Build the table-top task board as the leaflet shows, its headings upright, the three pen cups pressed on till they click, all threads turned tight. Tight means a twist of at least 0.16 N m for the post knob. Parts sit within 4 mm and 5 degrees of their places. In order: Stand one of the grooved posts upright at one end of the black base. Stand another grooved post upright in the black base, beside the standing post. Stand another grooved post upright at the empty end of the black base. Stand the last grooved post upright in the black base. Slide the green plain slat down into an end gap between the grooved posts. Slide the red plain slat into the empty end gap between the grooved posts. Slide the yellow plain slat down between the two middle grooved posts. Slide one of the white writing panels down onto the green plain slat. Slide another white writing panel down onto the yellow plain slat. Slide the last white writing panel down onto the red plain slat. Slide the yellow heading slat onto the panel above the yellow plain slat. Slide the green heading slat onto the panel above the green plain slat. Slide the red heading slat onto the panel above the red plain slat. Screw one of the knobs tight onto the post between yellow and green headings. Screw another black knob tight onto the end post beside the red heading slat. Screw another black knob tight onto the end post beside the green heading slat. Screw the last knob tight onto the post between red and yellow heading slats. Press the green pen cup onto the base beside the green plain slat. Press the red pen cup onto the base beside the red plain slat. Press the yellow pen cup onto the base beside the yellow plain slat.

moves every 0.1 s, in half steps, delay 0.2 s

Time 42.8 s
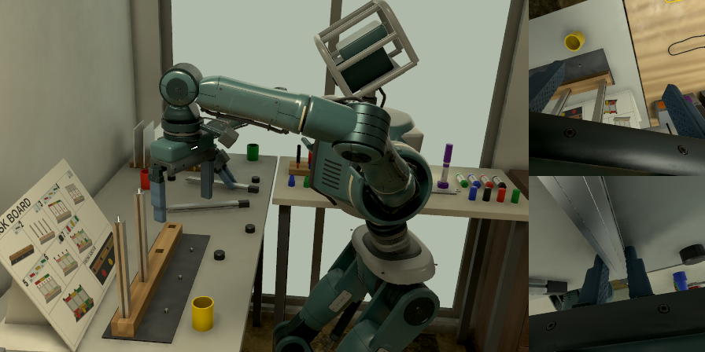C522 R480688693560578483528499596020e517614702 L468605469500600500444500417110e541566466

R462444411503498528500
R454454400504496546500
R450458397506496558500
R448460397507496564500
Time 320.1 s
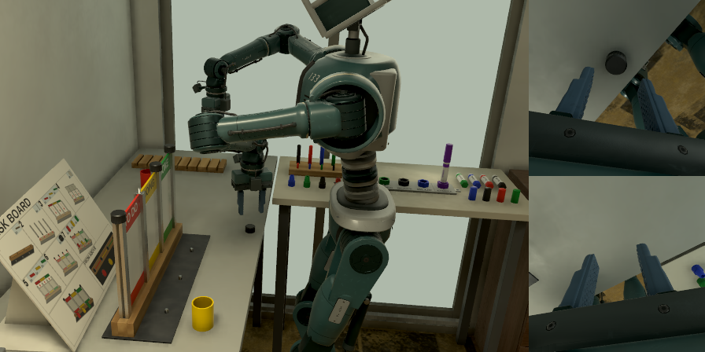C522 R466640685501600500541500591044e522566730 L497677616501600500596499529050e471595550

L500500500
L500504500
L500522500
L500542500500500500496
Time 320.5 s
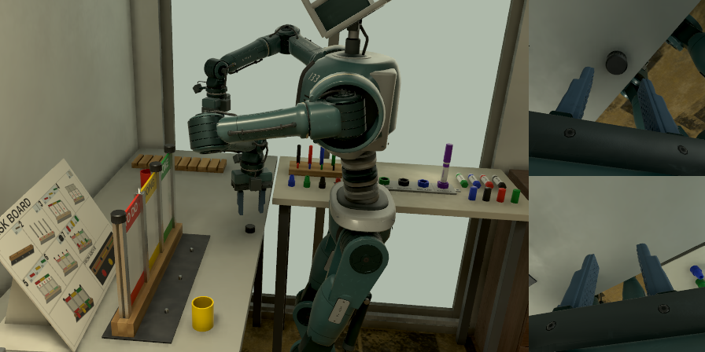C522 R466640685501600500541500591044e523566730 L497677616501600500596499529050e471595550

L500548500
L500544500500500500493
L498540500
L500534498
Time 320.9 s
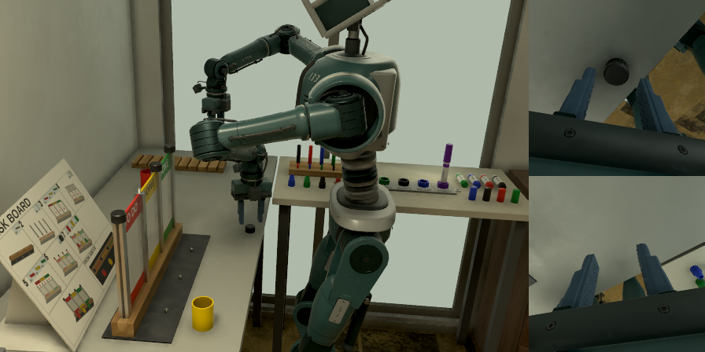C522 R466640685501600500541500591044e523566730 L497686616501600500596499529042e472600551

L500520498
L500506500e499496504
hold
L500498500500500500460
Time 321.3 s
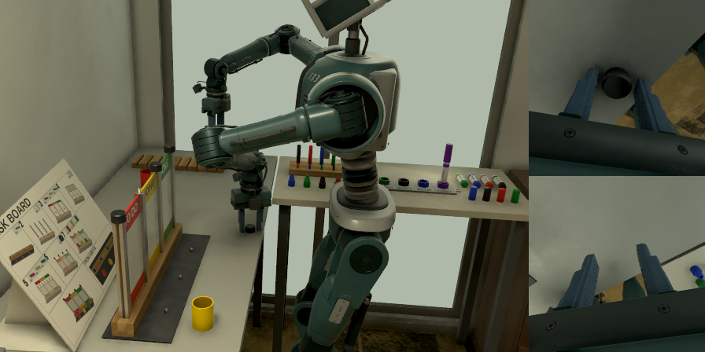C522 R466640685501600500541500591044e523566730 L497692615501600500596499529041e473604551

L500500500
hold
hold
hold
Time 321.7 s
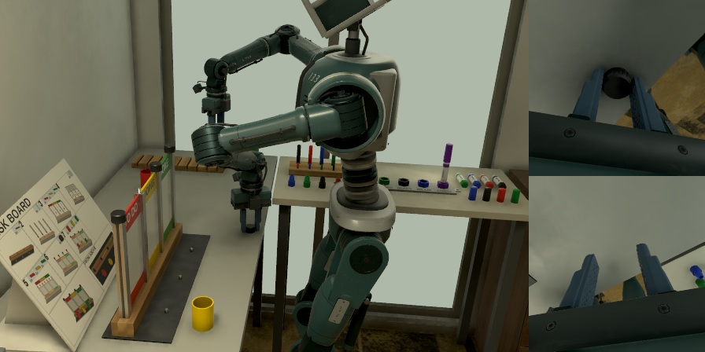C522 R466640685501600500541500591044e523566730 L497691615501600500596499529029e473603552

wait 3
L496474490500498500500
L490444477500490500500
L477428451500468500500
L465422429500446498500
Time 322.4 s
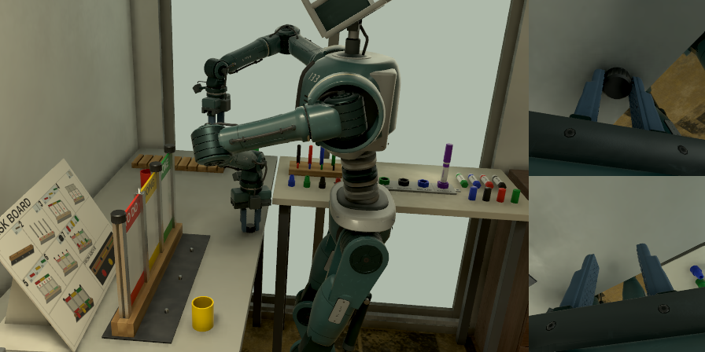C522 R466640685501600500541500591044e523566730 L497689615501600500596499529029e473602551

L462426419500426498500
L462434419500412500500e519458401
L462438419500406500500
L460440420498406498500
